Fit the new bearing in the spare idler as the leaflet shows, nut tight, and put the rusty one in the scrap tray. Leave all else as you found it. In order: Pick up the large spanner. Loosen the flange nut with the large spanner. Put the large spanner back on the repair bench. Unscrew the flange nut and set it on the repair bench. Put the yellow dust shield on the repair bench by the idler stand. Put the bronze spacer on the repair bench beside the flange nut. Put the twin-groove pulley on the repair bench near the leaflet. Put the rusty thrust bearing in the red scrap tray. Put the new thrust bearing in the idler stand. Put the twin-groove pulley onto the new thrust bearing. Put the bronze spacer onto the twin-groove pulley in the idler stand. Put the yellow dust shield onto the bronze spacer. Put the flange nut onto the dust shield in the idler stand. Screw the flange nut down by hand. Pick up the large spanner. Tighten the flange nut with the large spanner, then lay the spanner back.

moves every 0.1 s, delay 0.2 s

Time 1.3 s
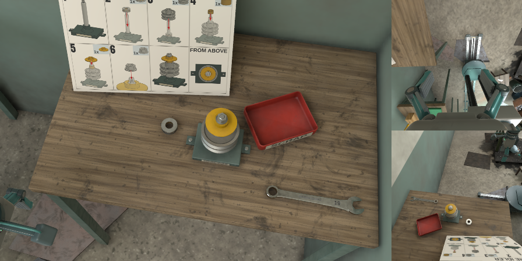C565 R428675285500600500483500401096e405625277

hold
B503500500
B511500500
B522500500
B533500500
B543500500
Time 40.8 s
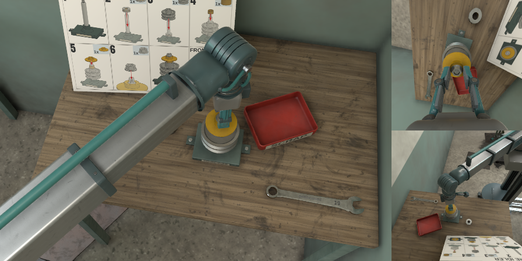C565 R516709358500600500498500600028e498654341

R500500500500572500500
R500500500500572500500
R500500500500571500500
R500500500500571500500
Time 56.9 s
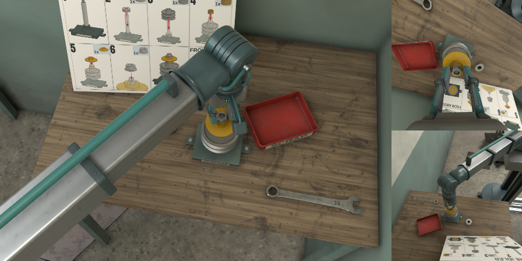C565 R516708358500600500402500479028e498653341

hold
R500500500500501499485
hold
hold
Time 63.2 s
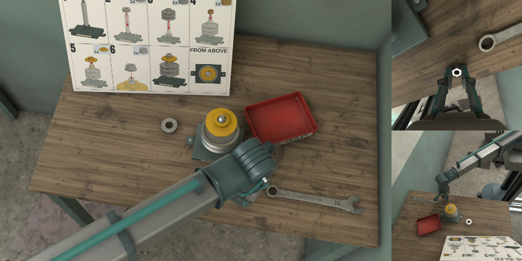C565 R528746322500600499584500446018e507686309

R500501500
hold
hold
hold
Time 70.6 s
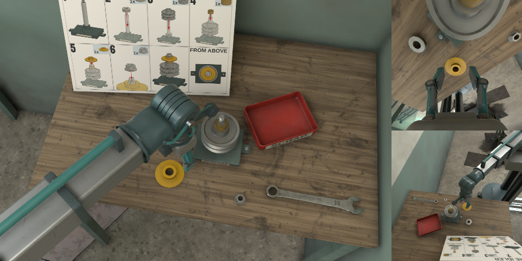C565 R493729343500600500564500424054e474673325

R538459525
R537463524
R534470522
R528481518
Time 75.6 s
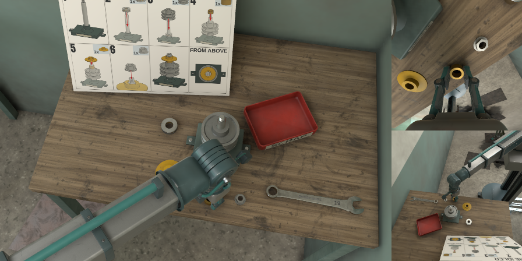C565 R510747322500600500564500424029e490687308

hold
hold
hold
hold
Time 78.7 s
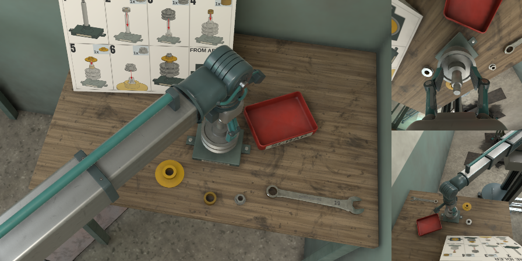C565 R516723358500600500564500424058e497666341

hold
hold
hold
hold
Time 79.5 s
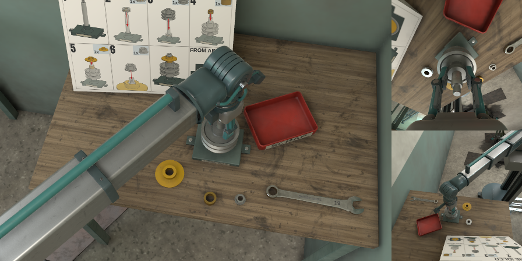C565 R516723358500600500564500424037e497666341

hold
R500492500
R500483500
R500469500
R500458500
R500450500
R500449500
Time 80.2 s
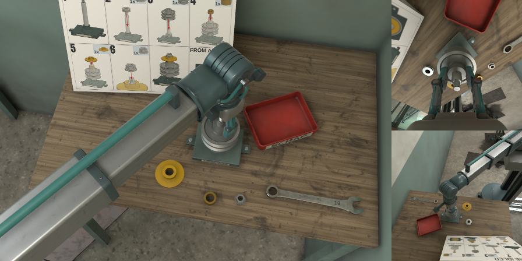C565 R516719358500600500564500424037e497662341

R500449499
R498451500
R489458502
R476466505
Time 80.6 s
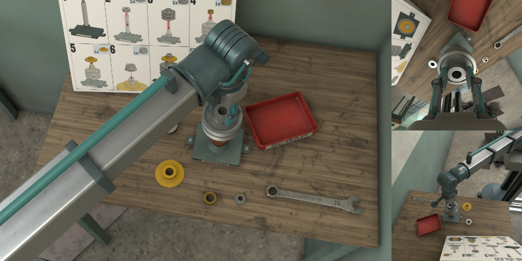C565 R516703358500600500564500424037e498648341

R459484508
R445500511
R438515513
R437522513
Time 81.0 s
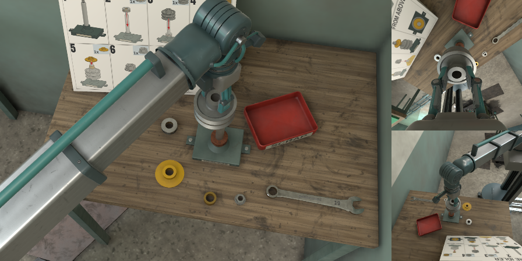C565 R510691359500600500564500423037e492638342

R438528512
R439531512
R441534512501500501500
R443536512
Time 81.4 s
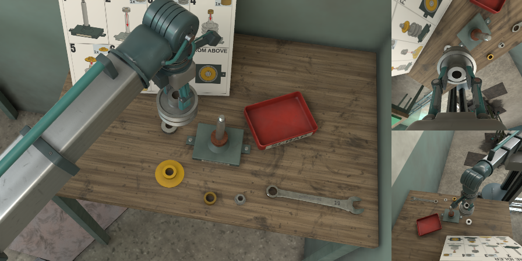C565 R489698364501600499564499424037e473644345

R445538511
R447541510
R450544510
R456546508
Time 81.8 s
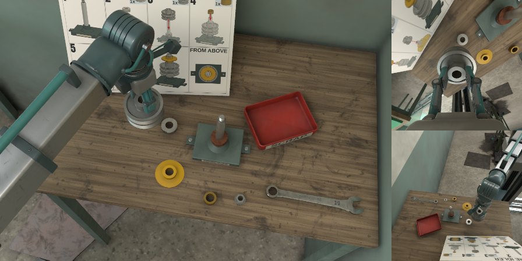C565 R470711368500600500564500423036e455656348

R467543506
R479537504
R489527502500500500500
R495519501
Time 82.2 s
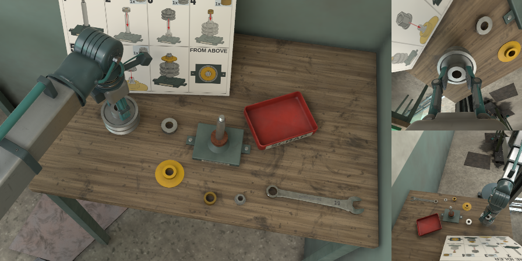C565 R454727371500600500564500423036e442669349

R499511500
R500507500
hold
R500502500500500500521
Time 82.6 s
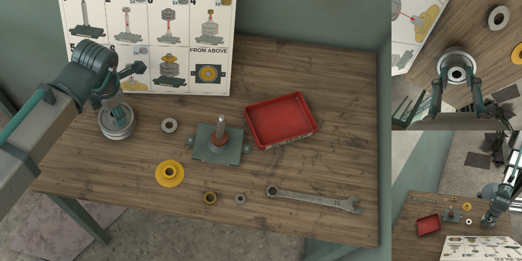C565 R452735372500600500564500423036e439677350

hold
hold
hold
hold
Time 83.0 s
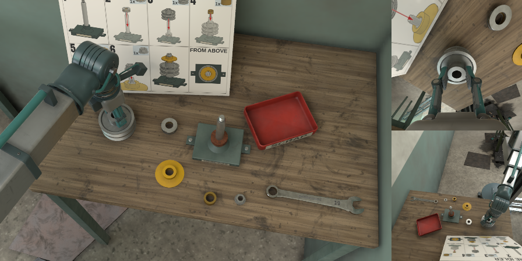C565 R452737372500600500564500423039e439678350

hold
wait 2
R500493500500500500504
R502486499
R512480495503500496500
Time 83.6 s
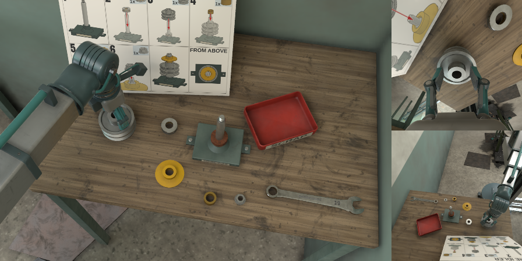C565 R452737372500600500564500423057e440678350

R526478490507500492500
R543481483510500488500
R556484479512500486500
R564489477514500484500
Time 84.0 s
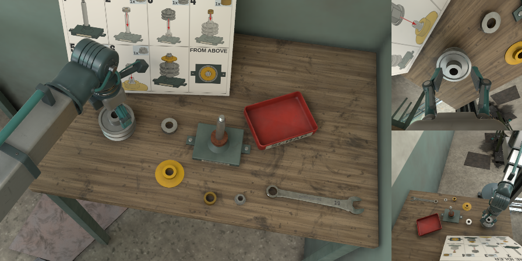C565 R455731371503600503564500423062e441673347

R567492476514500483500
R568495476514500483500
R568497477514500483500
R568500478514500483500
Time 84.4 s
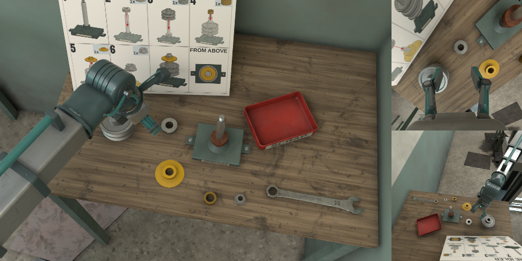C565 R475727363520596518564500423062e449671333

R566502480514500483500
R559506485513500484500
R549511492511500487500
R537518501507501491500
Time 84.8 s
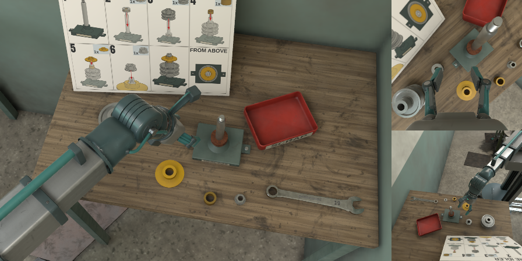C565 R498726355538587532565500424062e459675319

R526523508
R518522511
R512519510
R508513507
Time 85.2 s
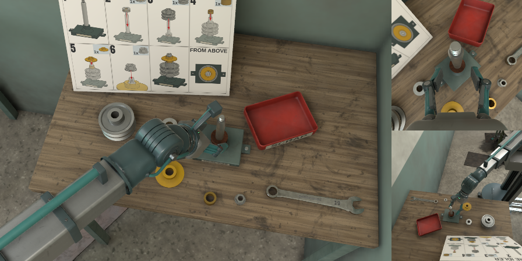C565 R512731354548578540564500423062e466683314

R504508504
R502505502
hold
hold
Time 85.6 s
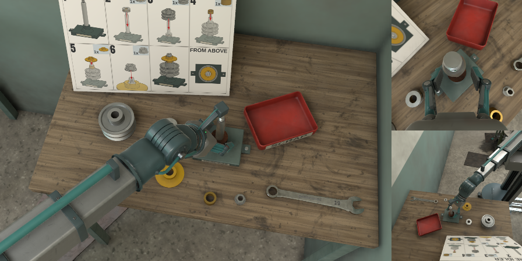C565 R515736357548578540564500423062e470688317

R500500500500499500472
hold
hold
hold
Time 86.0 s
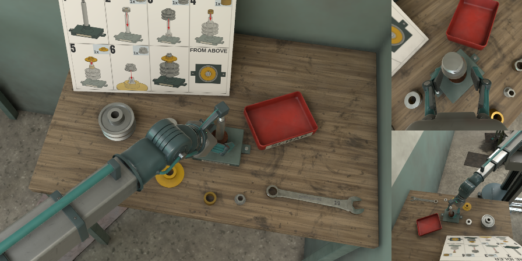C565 R515737357548578540564500423062e470689317

hold
hold
hold
hold
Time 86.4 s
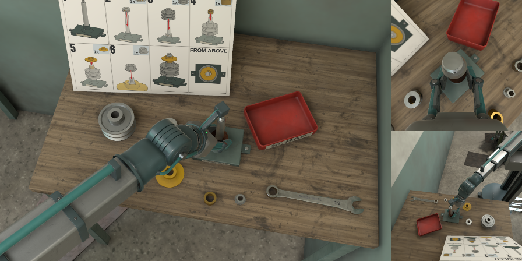C565 R515737357548578541565500424041e470689317

R500490500
R500479500
R500464500
R500454500
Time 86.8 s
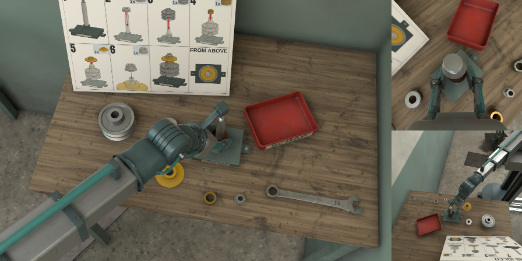C565 R515736357548578541565500424041e470688317

R500447500
R500445500
R500447500
R502451501
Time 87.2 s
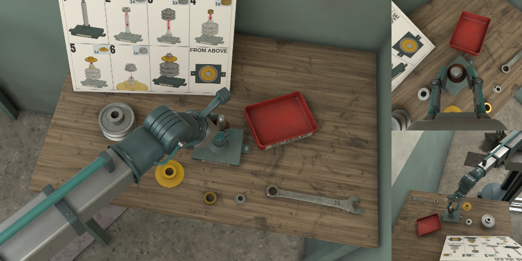C565 R515720357548578540565500424041e470676317

R512464505500496500500
R525479510500491500500
R542497516501485500500
R554512520500481500500
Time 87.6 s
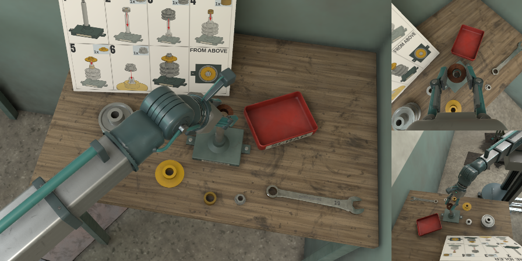C565 R517705358547578541566500425041e471662317

R560523522500479500500
R560530523500478500500
R557536521501478500500
R552541519501479500500
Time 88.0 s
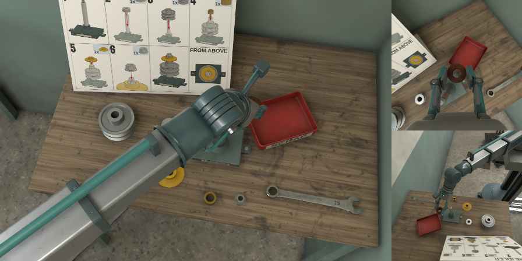C565 R535709364537578550581500441041e491664320

R543542516501481500500
R532540512500484500500
R520533508500487500500
R511526503500491499500
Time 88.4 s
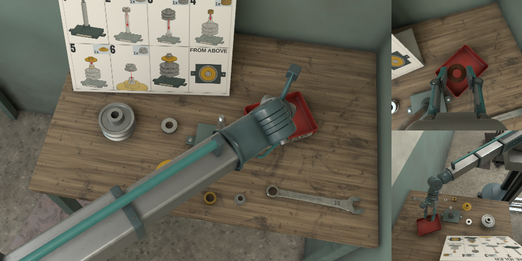C565 R552723371523578558592501462040e516675323

R505517501500494499500
R501510500
R500505501
hold
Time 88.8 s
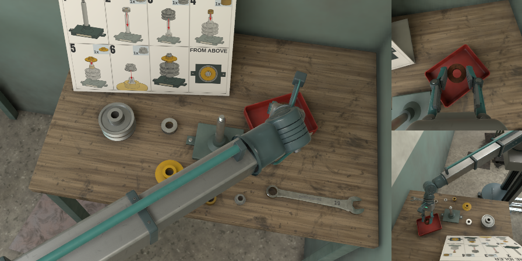C565 R556731372518578561596500472040e525684324

hold
R500500500
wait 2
R500512500
R500523501
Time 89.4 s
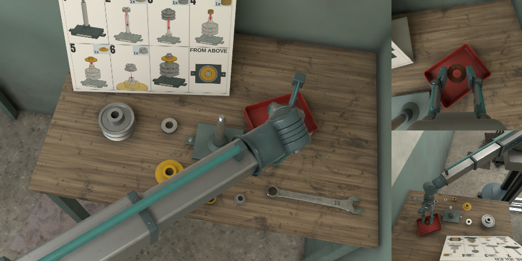C565 R556732372517578560596500473040e525685324

R500530501
R500528501500499500500
R500523500
R500517500
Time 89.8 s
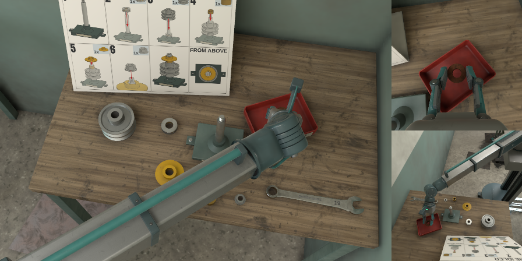C565 R556739372517578560596500473040e525690324

R500512500
R500508500
hold
R500502500500500500521
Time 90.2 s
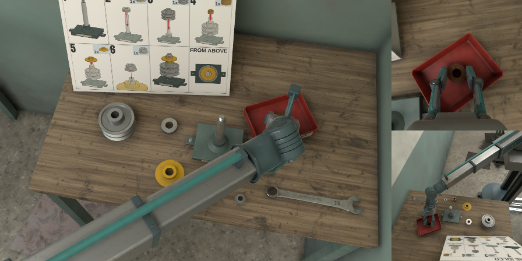C565 R556745373517578561596500473040e526696325

hold
hold
hold
hold
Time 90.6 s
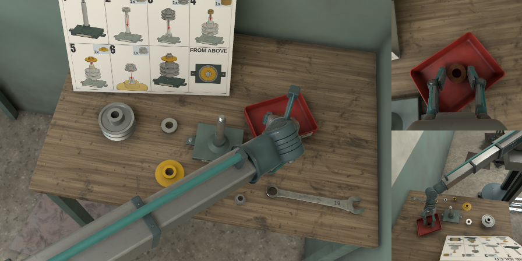C565 R556746373517578561596500473054e526697325

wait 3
R500488500
R499475500500501500500
R495456499500504500500
R489444498500507500500
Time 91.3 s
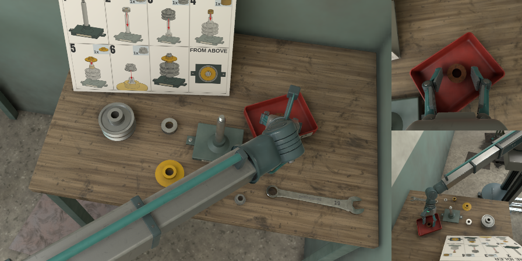C565 R556745373517578561596500473062e526697325

R479437497500510500500
R469439496500511500500
R457446495500512500500
R448453494500511500500
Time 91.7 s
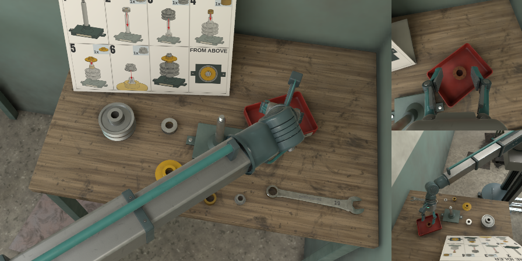C565 R553728372521578559594500467062e520682324

R441462493500511500500
R437470492500511500500
R433479493500512500500
R430486493500511500500
